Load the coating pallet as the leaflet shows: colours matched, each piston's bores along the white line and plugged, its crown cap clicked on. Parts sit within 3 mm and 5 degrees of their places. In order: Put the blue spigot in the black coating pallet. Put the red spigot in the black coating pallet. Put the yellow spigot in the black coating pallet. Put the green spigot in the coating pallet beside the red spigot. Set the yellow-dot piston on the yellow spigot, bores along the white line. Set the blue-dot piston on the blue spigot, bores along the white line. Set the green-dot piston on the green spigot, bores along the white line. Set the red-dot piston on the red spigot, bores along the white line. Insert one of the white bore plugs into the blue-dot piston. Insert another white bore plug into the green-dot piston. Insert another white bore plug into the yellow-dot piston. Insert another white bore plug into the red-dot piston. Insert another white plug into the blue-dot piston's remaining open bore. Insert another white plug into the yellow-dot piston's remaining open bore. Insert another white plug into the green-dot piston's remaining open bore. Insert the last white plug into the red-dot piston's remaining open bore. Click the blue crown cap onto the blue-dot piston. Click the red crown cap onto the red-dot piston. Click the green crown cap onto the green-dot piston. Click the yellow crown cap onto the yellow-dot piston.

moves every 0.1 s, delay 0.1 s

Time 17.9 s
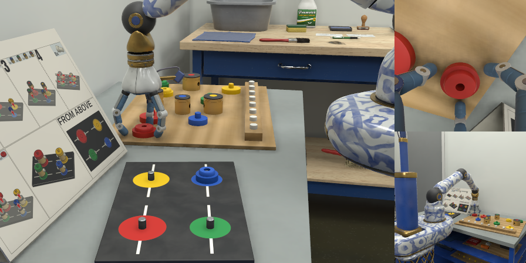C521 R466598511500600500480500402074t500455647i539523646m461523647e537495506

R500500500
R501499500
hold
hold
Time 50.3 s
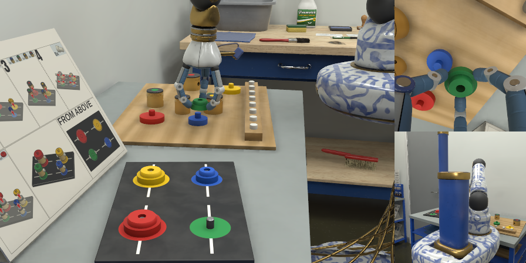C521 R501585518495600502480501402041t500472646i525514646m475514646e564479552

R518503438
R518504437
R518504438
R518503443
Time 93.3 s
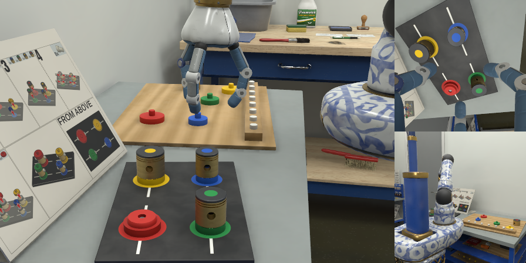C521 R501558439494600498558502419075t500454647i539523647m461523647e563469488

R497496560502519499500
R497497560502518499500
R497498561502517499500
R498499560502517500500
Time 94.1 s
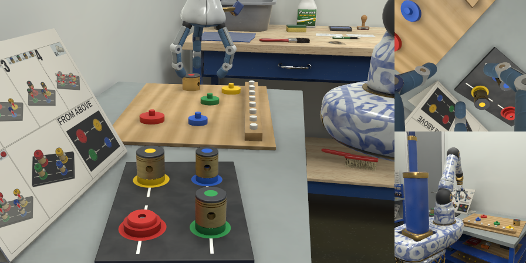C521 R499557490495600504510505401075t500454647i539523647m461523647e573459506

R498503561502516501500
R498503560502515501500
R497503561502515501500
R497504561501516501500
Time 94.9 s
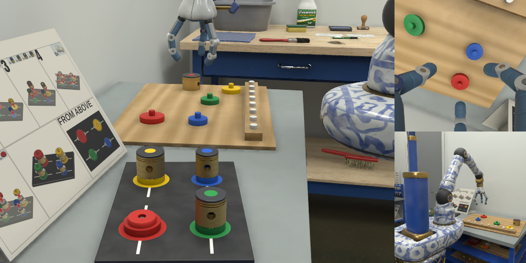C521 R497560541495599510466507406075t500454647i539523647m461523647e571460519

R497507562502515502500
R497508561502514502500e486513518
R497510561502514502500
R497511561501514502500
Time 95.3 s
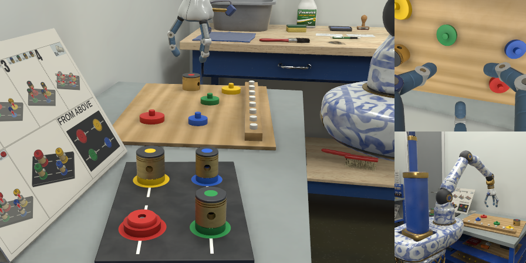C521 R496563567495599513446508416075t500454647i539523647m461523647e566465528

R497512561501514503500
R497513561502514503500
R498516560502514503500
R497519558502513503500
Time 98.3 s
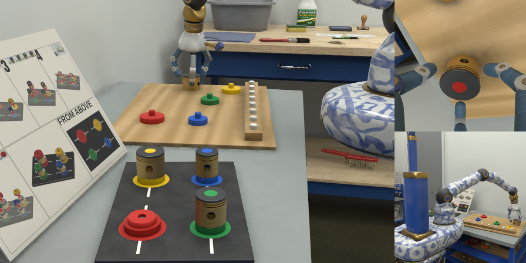C521 R493591617494598518417505445075t500454647i539523647m461523647e552497555

hold
hold
Rt500505500i496497500m504497500
hold
Rt500505500i496497500m504497500
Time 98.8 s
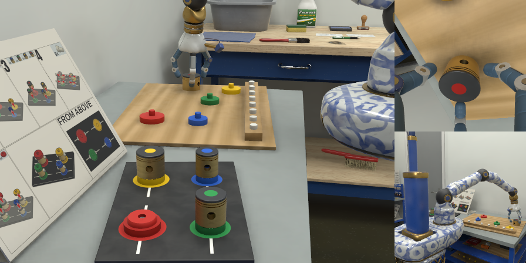C521 R493592617494598518417505445073t500455647i538522647m461522647e552497555

Rt500505500i495498500m505497500
Rt500505500i495498500m505498500
Rt500506500i495497500m505497500
Rt500506500i496497500m505497500
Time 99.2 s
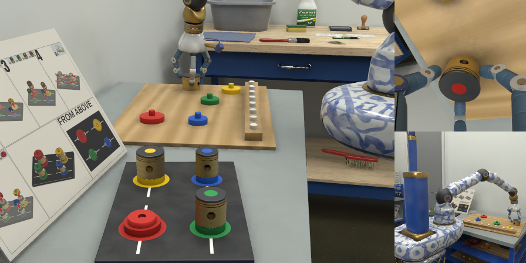C521 R493592617494598518417505445060t500462647i533519647m467519647e552497555

Rt500501500i499499500m505497500
Rt500502499i498499499m502499499
Rt500507497i492495497m508496497
Rt500513496i485491495m514492495
Rt500515496i482489494m517490494
hold
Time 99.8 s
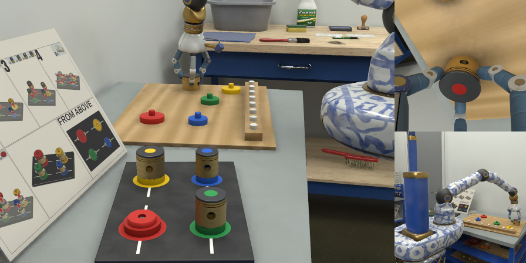C521 R493592617494598518417505445052t500466646i530518646m471517646e552497555

Rt500514496m516490494
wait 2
R500488499500499500500
R500476498500497500500
R500465490499491499500
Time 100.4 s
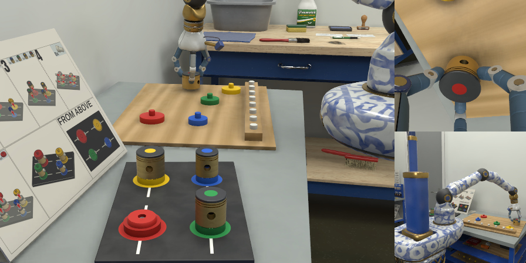C521 R493589616494598518417505444052t500466646i530517646m472517646e552496555

R499461480498485498500
R497465466498481498500
R496474454498479497500
R496482446498478497500
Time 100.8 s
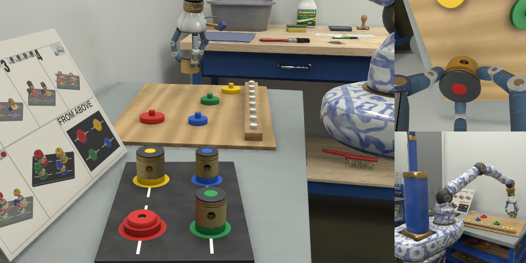C521 R492575606493599515432506427052t500466646i529517646m471517646e556486551

R496486443498479498500
R496490442498479498500e507479475
R496492441498480498500e505483476
R495494441497481498500e505485479
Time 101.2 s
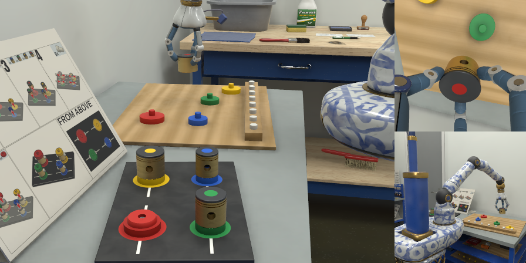C521 R491570582492599511457506410052t500466646i529517646m471517646e560475541

R495495440497481498500
R496496441498481499500
R496497440498481499500
R495497440498482499500
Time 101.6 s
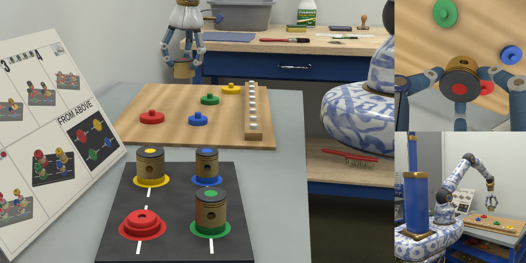C521 R488568557491599506484504401052t500466646i529518646m471517646e562469532

R495498439498483499500
R495499440498483500500
R496499439498482500500
R496499439498483500500
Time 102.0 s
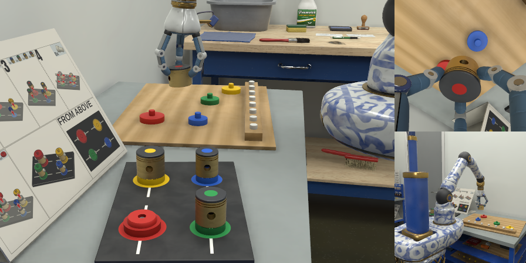C521 R486568531491600501509502400052t500466646i529517646m471517646e563466524

R495499439499483500500
R495500439499483501500
R495501439498484501500
R495501438498484501500
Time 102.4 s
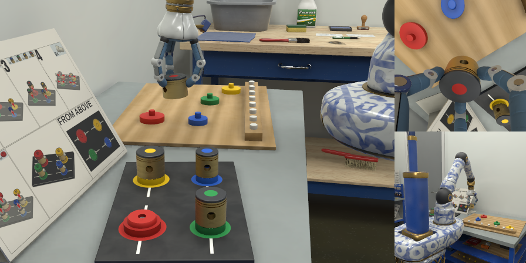C521 R484568505491600498534501406052t500466646i529517646m471517646e561466517

R495501438499484501500
R496502439499484501500
R496502438498484502500
R495503439498484502500
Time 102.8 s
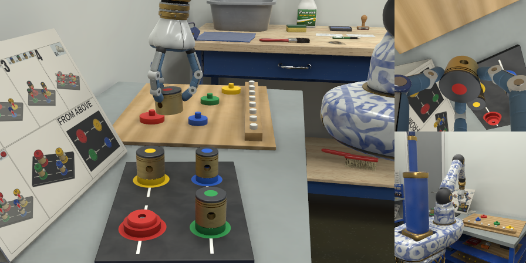C521 R483569479491599495555500416052t500466646i529517646m471517646e557469509

R495503437499484502500
R495504438499485502500i484488494m515489494e488518471
R495505438498485502500e488520470
R495506438498485502500
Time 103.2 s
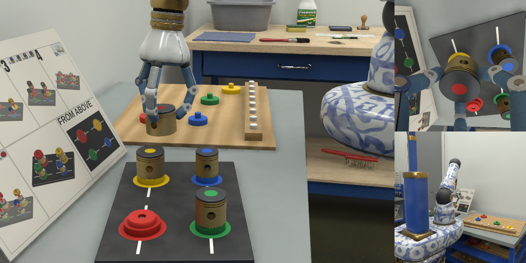C521 R480571452490599491572501431052t500466646i530517646m471516646e552476498

R495506439499485503500
R495508439499485503500
R495510438499486503500
R495514442499487503500
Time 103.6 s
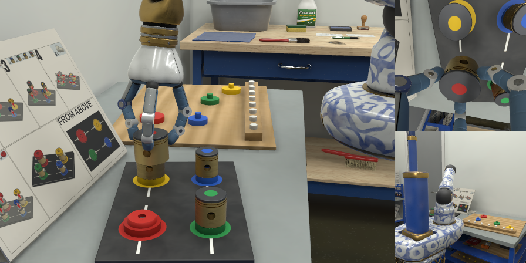C521 R478574426490599488586502448052t500466646i530517646m471516646e546488485

R496516449499488503500
R497517463498491502500
R498517477498494502500
R498511490499497502500
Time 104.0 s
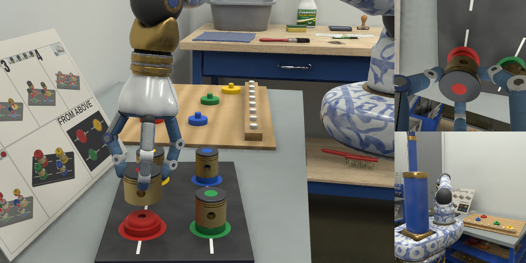C521 R477581407490598485592504462052t500466646i530517646m471516646e544505471

hold
hold
hold
hold
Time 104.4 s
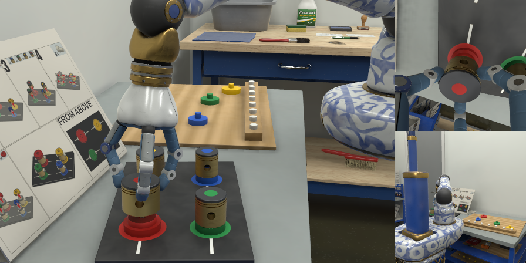C521 R477583406489598484593505464052t500466646i530517646m471516646e544508469

hold
R500501500501500500500
R500504500501501499500
R500505500501501499500
R500505500501501500500
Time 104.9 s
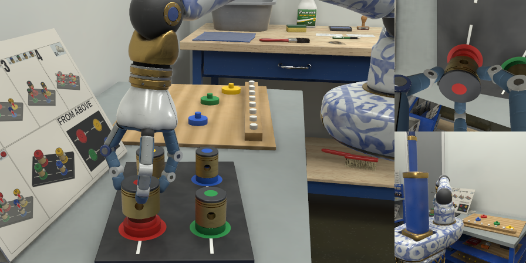C521 R477584406489598485593505463052t500466646i530517646m471516646e544509468

R500504500
R500505500
R500505501
R500505501
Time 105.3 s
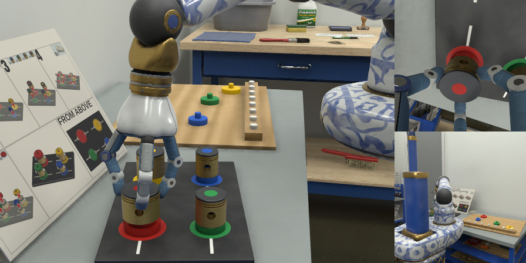C521 R477586405489598486593505463052t500466646i530517646m471516646e544511467

R500504500
R500504500
hold
hold
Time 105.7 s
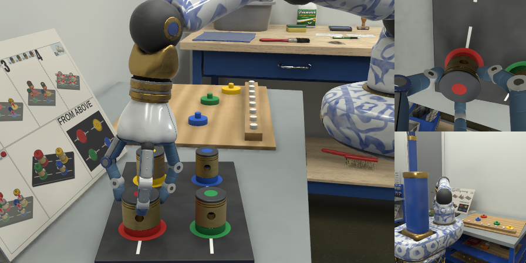C521 R477588405489598486593505463052t500466646i530517646m471516646e543512467

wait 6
Rt500508498i490493497m509493497
R500499500t500501500i498499500m502499500
Rt500499500i501500500m499500500
R500499500t500499500i501501500m499501500
R500497500t500499500i501501500m498501500
R500494500t500498500i502501500
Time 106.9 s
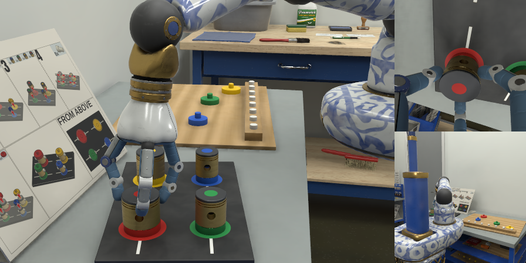C521 R477588405489598486593505462056t500464647i531518647m470518647e543512467

R501488501t500494500i506503500m494503500
R501479501500501499500i505502500
R501465503501505497500i503502500
R501454506501509495500
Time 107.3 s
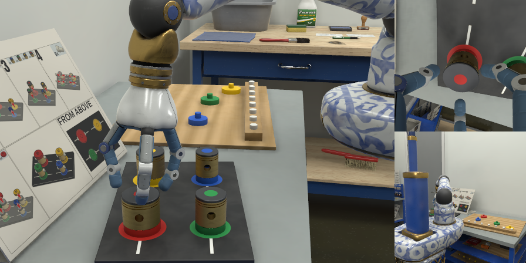C521 R477581406490599486592504461067t500459647i536521647m465520647e544510468

R505454517501515492500
R509460529501520489500
R512470540502523487500
R515478546503523487500
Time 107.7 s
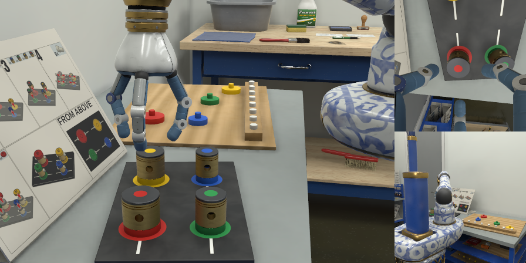C521 R479564414498599489581495441068t500458647i536521647m464521647e545504470

R516484550504522488500
R517488552505522488500
R517491553506522488500
R517494554506521488500
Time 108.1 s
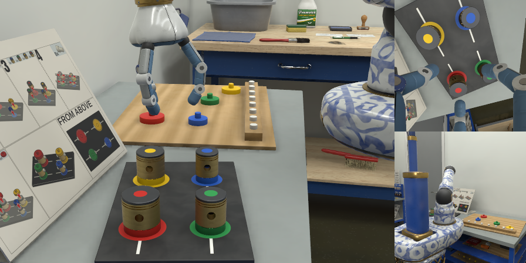C521 R486558435512599492556487418068t500458647i536521647m464521647e546490483

R517495554506520489500
R517496555507520489500
R518497555508520490500
R518499555508519490500
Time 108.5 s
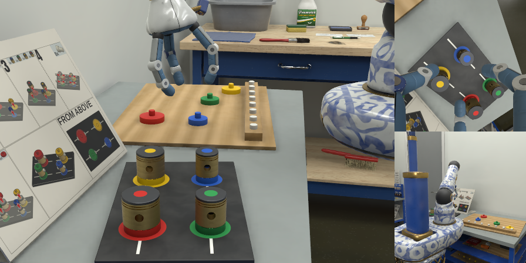C521 R493555457524597495528488405068t500458647i536521647m464521647e549480495

R518499557509519490500
R517500556509518491500
R518501556510518491500
R519501557510518491500
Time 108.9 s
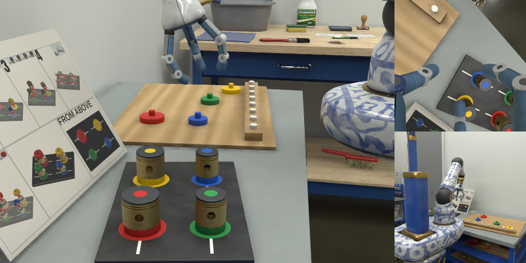C521 R501555480535594498500498400068t500458647i536521647m464521647e553474504

R518501558510517492500
R518502558511517492500
R518503557511516492500
R518503557511515492500
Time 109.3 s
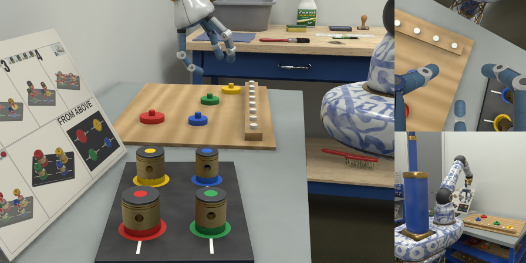C521 R508556504545589501476513404068t500458647i536521647m464521647e555471512

R518504557512515492500
R518504557512515493500
R519505557512515493500
R519505557513514493500
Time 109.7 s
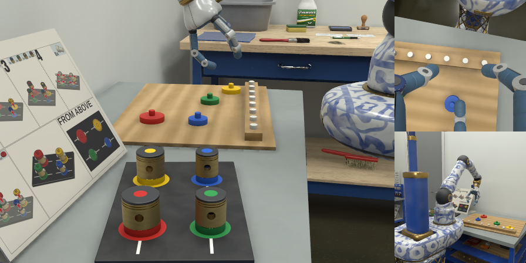C521 R516557528555584503458531415068t500458647i536521647m464521647e556471518

R518506557513513494500
R517506557513513494500
R518507558513513494500
R518508557513512494500
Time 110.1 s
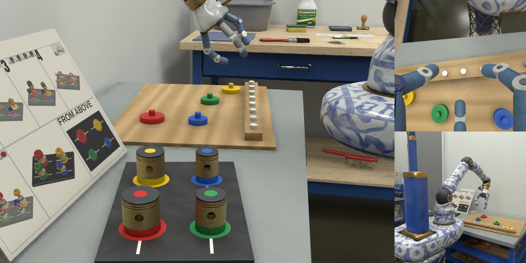C521 R524560552563577506446549432068t500458647i536521647m464521647e554474525

R518509556514511494500
R518510557514511494500
R518512558515511495500
R518513557515511495500
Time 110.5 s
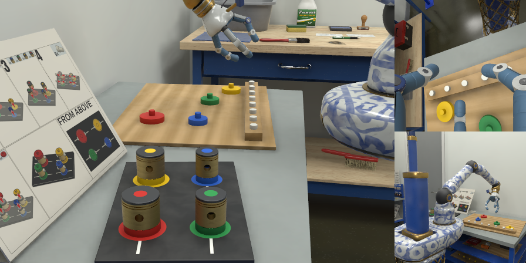C521 R532563576571570508440565453068t500458647i536521647m464521647e551481533

R518515556514510495500
R517518555514509496500
R516523551514508496500
R514526544513507496500
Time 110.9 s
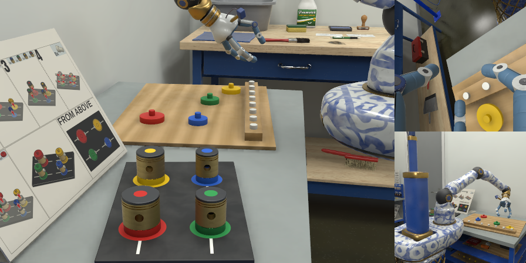C521 R539570599577563509440576477068t500458647i536521647m464521647e547493544

R509526531510505497500
R505523517507503499500
R502515507
hold
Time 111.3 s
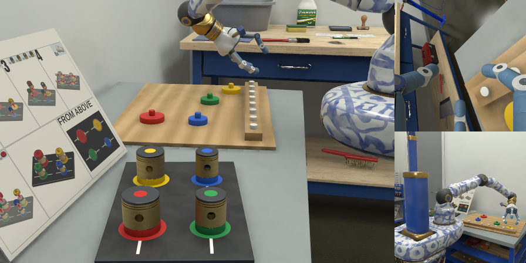C521 R543580611580559511442581491068t500458647i536521647m464521647e545506552

hold
hold
hold
Rt500509500i494496500m506497500
Rt500504502i496498501m504498501
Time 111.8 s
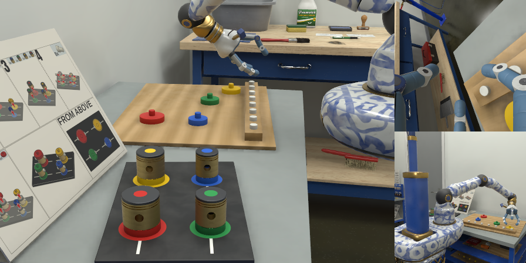C521 R543580611580559512441581491068t500458647i536521647m464521647e544507552

Rt500508500i496498501m504498501
Rt500515495i496497501m504498501
Rt500515495i495497500m505497500
Rt500515494i495497500m505497500
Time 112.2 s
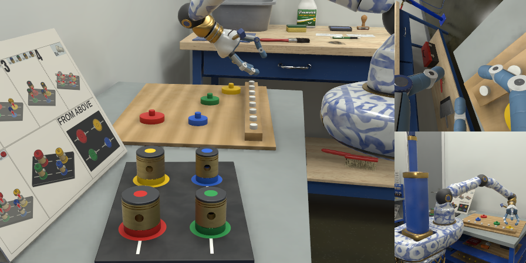C521 R543580611580559512441581491053t500470646i531518648m468518648e544507552

Rt500514493i494497500m506497500
Rt500513493i494497500m506497500
Rt500511493i494496499m506497499
Rt500509495i494496499m506496499
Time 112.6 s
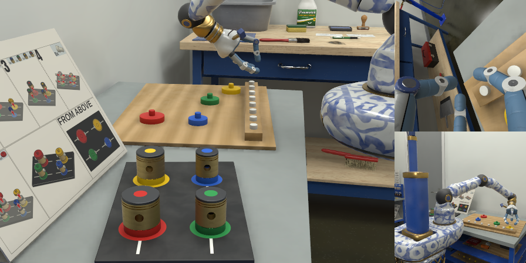C521 R543580611580559512441581491030t500489638i525515648m475514648e544507552

Rt500508496i495497499m505497499
Rt500507496
R500501500t500507497
R500507501500500499500t500507497
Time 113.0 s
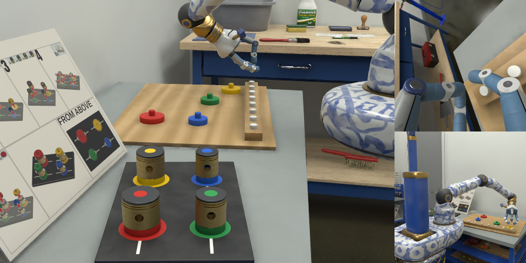C521 R543580611580559512441581491013t500500632i519511647m481511647e544507552

R499514502t500507497
R499518501t500507496
R499518500t500509491
R500512500t500509492
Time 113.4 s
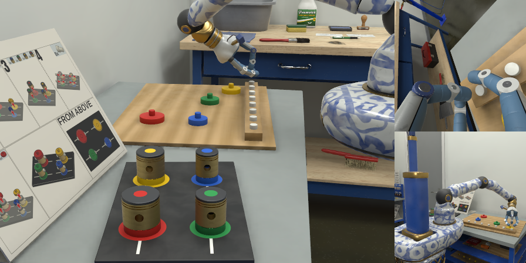C521 R543585612580558512442581491018t500509628i518510647m482510647e544512553

Rt500508492
Rt500508492
Rt500508491
Rt500506492
